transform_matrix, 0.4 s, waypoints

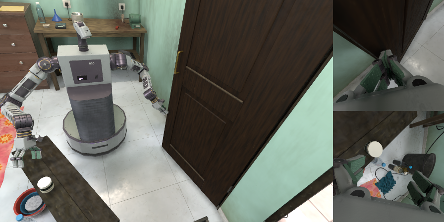R 664 -368 619, 57 -6 -82, 73 -41 54, 112. L 339 581 512, 33 59 -74, 88 -48 0, 0. Camera 1437 15 1562, -68 36 -64, 37 92 12
right matrix: 0.372 0.730 0.573 0.664 0.909 -0.413 -0.064 -0.368 0.189 0.544 -0.817 0.619; gripper: 0.112
left matrix: 0.349 0.879 0.325 0.339 0.649 -0.477 0.593 0.581 0.676 0.004 -0.737 0.512; gripper: 0.000

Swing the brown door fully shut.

right matrix: 0.373 0.730 0.572 0.664 0.908 -0.413 -0.065 -0.368 0.189 0.544 -0.818 0.619
left matrix: 0.328 0.895 0.303 0.314 0.658 -0.446 0.607 0.688 0.678 0.000 -0.735 0.513
